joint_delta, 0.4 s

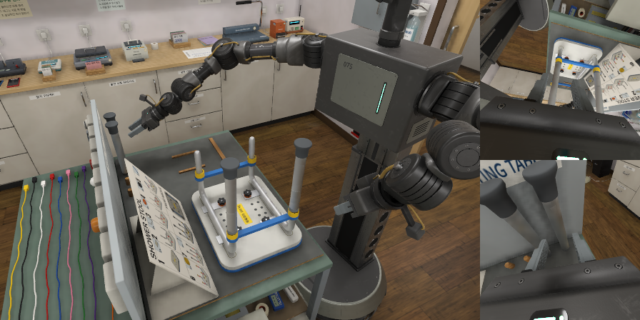R joints 77 60 -110 64 -4 -18 -70, 717 -644 172, 82 -27 -50, -31 -95 0, 48. L joints 121 58 -115 112 -56 39 -123, 460 270 359, -9 -57 -82, 99 -16 0, 45. Torso joints 811. Base. Camera 937 553 876, -43 -67 -61, -84 54 -1

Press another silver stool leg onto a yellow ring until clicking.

R494471506438493530506500 L500500500500500500500500 B500500500
